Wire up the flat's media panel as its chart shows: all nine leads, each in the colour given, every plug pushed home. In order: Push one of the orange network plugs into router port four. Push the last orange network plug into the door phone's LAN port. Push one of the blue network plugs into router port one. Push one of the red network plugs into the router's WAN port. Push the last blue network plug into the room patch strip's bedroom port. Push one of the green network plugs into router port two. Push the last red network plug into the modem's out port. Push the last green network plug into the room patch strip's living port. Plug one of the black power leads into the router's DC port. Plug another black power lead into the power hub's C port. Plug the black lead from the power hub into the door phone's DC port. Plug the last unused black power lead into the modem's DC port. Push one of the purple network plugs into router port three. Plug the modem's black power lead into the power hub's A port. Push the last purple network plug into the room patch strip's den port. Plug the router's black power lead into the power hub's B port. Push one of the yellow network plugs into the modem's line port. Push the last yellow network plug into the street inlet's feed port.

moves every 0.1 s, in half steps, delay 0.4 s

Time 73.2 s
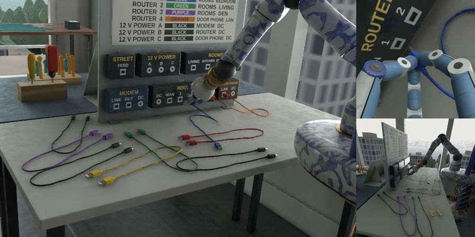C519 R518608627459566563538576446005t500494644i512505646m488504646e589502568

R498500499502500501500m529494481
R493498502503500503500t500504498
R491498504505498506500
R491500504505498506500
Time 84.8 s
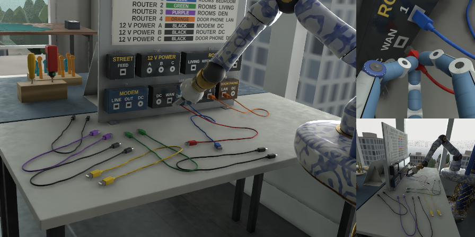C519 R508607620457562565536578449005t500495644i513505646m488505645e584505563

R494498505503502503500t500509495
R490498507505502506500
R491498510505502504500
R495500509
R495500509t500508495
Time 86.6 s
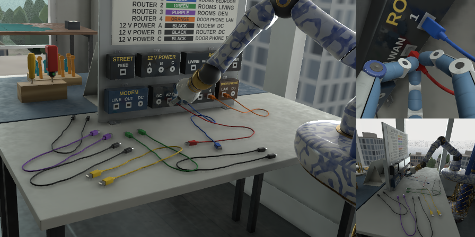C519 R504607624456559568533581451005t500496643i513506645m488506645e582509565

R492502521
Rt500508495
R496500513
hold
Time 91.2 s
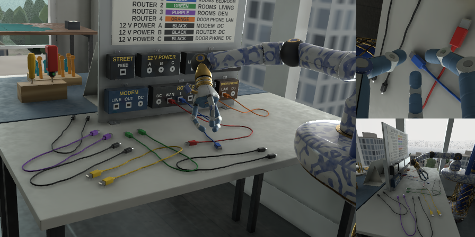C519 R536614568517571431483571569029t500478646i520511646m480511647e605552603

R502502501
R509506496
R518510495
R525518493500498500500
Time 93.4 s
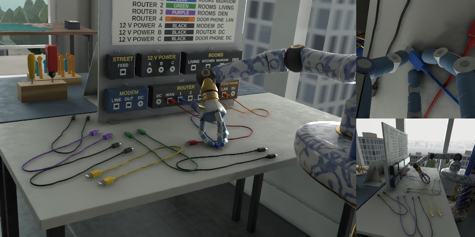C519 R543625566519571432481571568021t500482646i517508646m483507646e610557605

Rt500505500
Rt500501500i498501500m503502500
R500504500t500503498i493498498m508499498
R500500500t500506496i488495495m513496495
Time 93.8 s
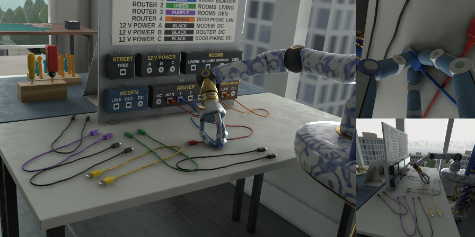C519 R543625566519571432481571568012t500487647i514505646m486504646e609557605

R500484500t500509495i486495493m515495493
R501464502
R505446506t500505497i486495493
R507438510t500504498e519468506
R512444516e521474506
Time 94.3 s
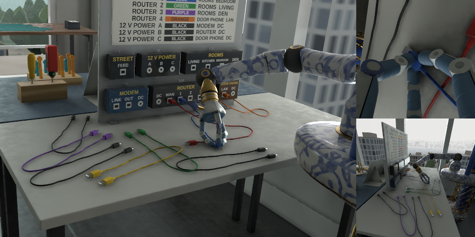C519 R543625565519571432481571568010t500490646i513505646m487504646e609557605

R515456521m514496493
R511472518i486496493
R507484510
R505492506m515496493
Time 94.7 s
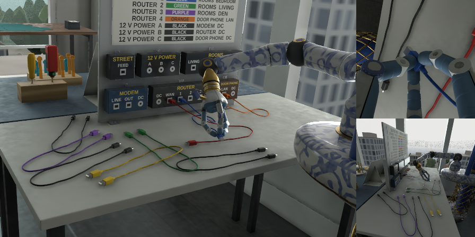C519 R544615567519571432481570569007t500492645i513505646m487504646e612551606

hold
hold
R510490515500510500500t500503498m515497493
R522478531500522500500t500508496i479493488m521493488
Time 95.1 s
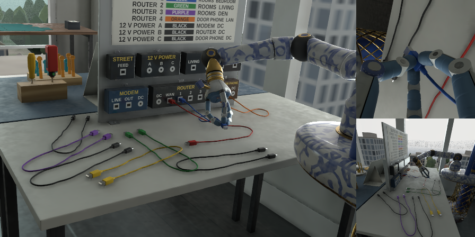C519 R546608570519571432481571568007t500492645i513505646m487504646e615547607

R533468543498534501500t500512493i475490483m525490483
R535466550498544501500i474490483m526490483e599482518
R535466550498548501500e600482513
R532470547496550499500m526491483e599478504
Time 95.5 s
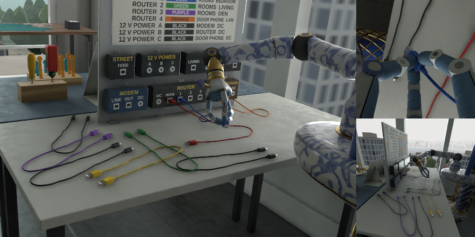C519 R547607572517571431484571569007t500492645i513505646m487504646e617546607

R529472542496550501500t500510494e597476497
R530472540498548501500i474491483e595474490
R529472538498548501500e590474485
R527474535498550501500i473491483e585474479
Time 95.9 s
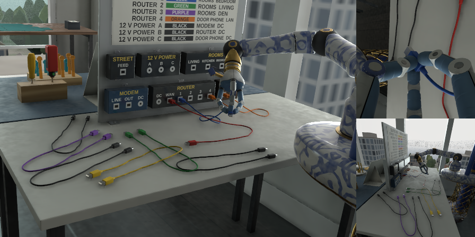C519 R554600582494570429505571570006t500494644i512505645m487504646e637541611

R528476533498550501500t500509495m527491483e583474474
R526476533498548501500m527492482
R526476533498548501500
R524478532499550502500i473492483
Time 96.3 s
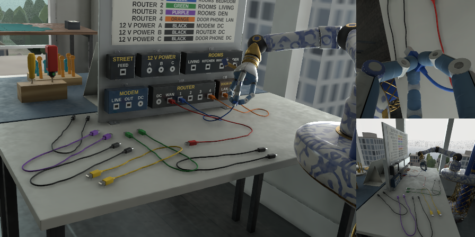C519 R560594591467569435530572562006t500494644i512505645m487504646e657535609

R525478530499550502500
R525478530499548502500m527492483e553462453
R522478531499548502500i474492483m527493483e545460453
R520478531499548504500t500508496e531450451
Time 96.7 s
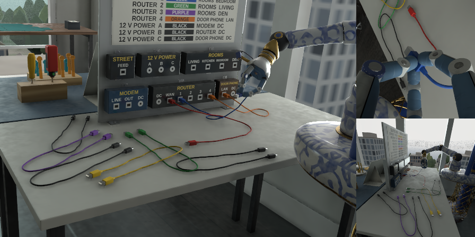C519 R565589599445568451551573545006t500494644i512505646m487504646e674528602

R518478532499548504500e519442449
R517480534499550502500e506438450
R512482537499550502500i473492483
R508482538499548502500t500507496
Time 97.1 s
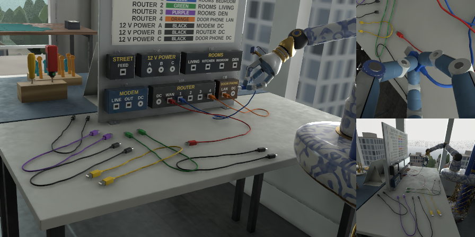C519 R569584607430567476563574523005t500494644i512506646m487504646e686518592

R503484540499548502500
R500488542501548502500m528493482
R493490544502550501500
R487494546500550500500
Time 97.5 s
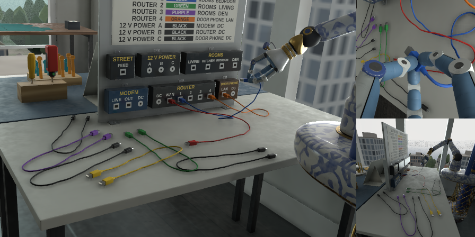C519 R573579615425566504566575497006t500494644i512506646m487504646e687504581

R478498548500550500500i473492482
R470500552502550499500t500506497m528494482
R463500554502548499500
R460500557502546499500e373490484
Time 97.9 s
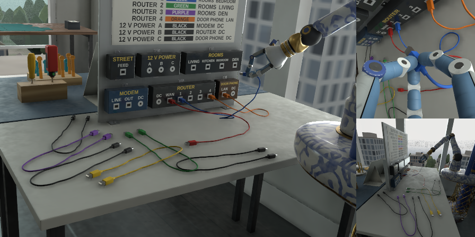C519 R573577626431565531559576474006t500494644i512506646m487504646e674489572

R462502558502536499500e401506498
R461504555501524496500e424514511
R469504543501512496500t500505497m529494482e448516514
R477504529e469514512
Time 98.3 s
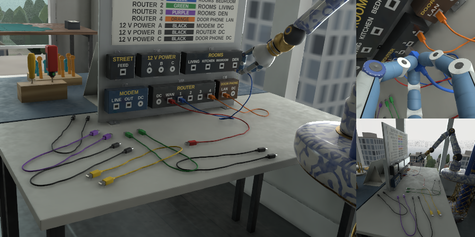C519 R567576638446564555545577454006t500494644i512506646m487504646e646479567

R487502515e483508508
hold
Rt500505498
hold
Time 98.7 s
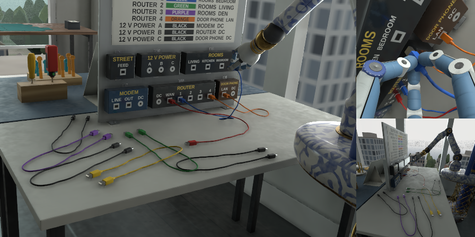C519 R560576651458563565535577447006t500494644i512506646m487504646e630482569

R498500499
R494500507504496499500m529495481
R491500516507494498500i472492481
R491500516506494500500t500504498
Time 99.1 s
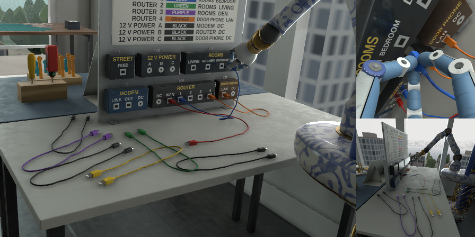C519 R558576653458563565536577448006t500494644i512506646m487504646e628483570

R493500510
R495498509500500500500m530495481
R493500508
R495500511
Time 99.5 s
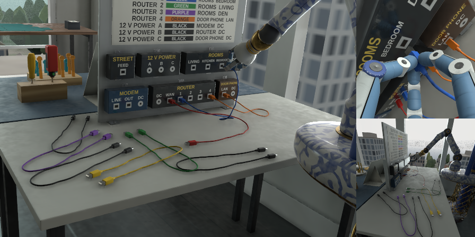C519 R557576655457562566538578451006t500494645i512506646m487504646e628484572

R494500513t500503498
Rt500502499
R493502508
hold
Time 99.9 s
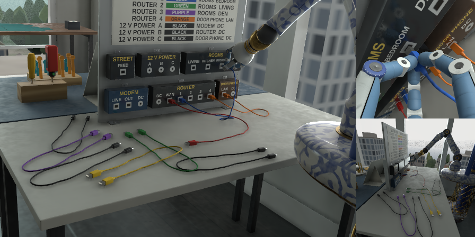C519 R555577657457561566538579452006t500494644i512506646m488505646e628485574

Ri470492480
Ri469493480
Rm527491481
hold
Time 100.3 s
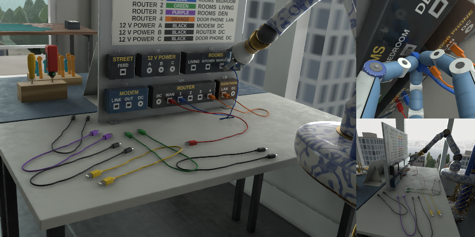C519 R556576657457561566538579452006t500495644i513506646m489507645e627485574

hold
hold
R496500499m527490482
R500500492
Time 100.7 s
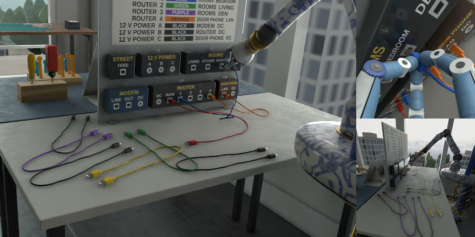C519 R556576658457561566538579452006t500495644i514506646m489508645e627485574

R504502493t501502499
R506502493t501503499
Rt501503499
R499500502t501503499
R496500505t501503498
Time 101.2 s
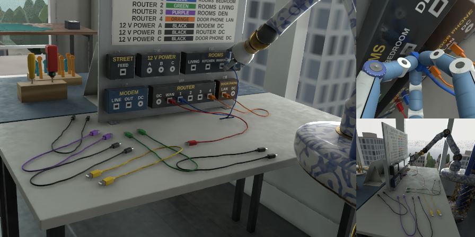C519 R556576657457561566538579452006t500494644i513506646m488506645e628485573

R496500507t501503498
R495500509t501503499
R495500511t501503499
Rt501502499
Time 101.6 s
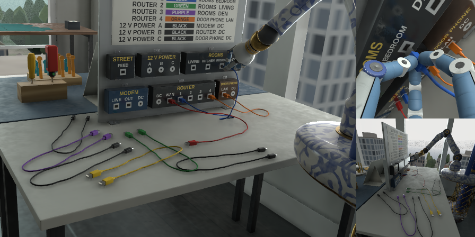C519 R556577656457561566538579452006t500494644i513506646m488506645e628485574

R493500508t501502499
Rt501502499
Rt501501499
Rt501501499
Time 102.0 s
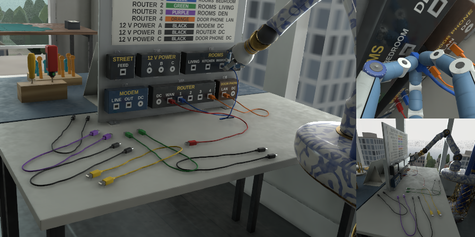C519 R556577657457561566538579452006t500495644i513506646m489507645e628486574

Rt501501500e505506510
Rt501502500e516508517
Rt501502500e521510521
R496502505501500498500t501502499e513508514
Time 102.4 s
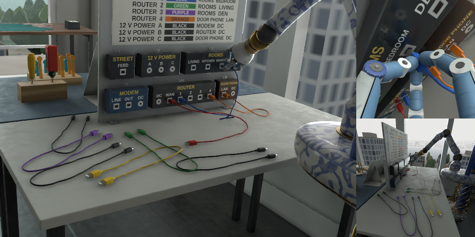C519 R556577658457562566538579452006t500495644i513506646m489507645e627486574

R498502501498502493500t501501499e488498492
R499502496496506486500t501502499
R503496490495508480500t501502499e444484455
R504494487494506477500t501503499
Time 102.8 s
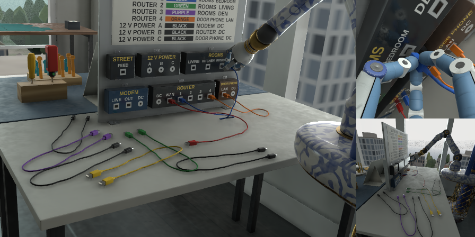C519 R556577658457562566538579452006t500495644i513506646m489507645e630486576

R502494486494504484500t501503499
R501498490496502491500t501503499
Rt501503498
Rt501503498
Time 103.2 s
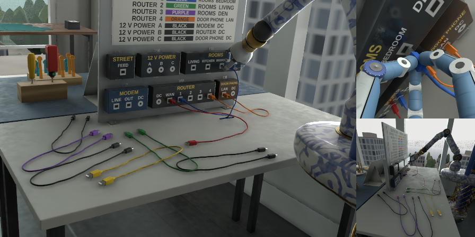C519 R556577657465567566544574448006t500494644i513506645m488506645e624485571

Rt501503498
Rt501503499
R500500500500502500500t501503499
R500500500503502505500t501503499
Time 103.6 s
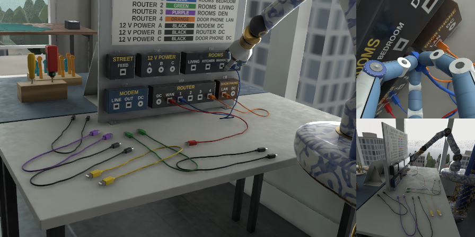C519 R556576655471571564548569446006t500494644i513506645m488506645e621484568

R502498501505502512500t501503498
R502498501506502516500t501503498
R500500500505504518500t501503499
R499502502505504518500t501503499
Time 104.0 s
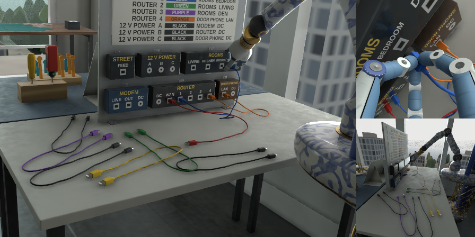C519 R556576655472571565548569446006t500494644i513506645m488506645e621484568

R499500502505502518500t501503499
R498496499504500514500t501503498
R498498499502500507500t501503498
Rt501503499
